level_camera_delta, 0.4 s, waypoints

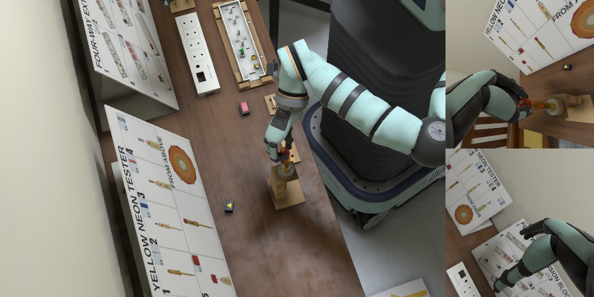R -157 1213 946, 0 100 0, -83 0 -56, 81, tips 13 -10 103, 18 89 104, 3 90 105. L 35 1372 652, 23 96 -16, 58 0 81, 11, tips 13 -28 104, 20 -51 105, 5 -51 104. Base. Camera 2380, -6 90 43, 100 7 0

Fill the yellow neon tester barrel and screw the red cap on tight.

R500500500 L503504498502500504489t501491497i499505499m500504498 B500500500
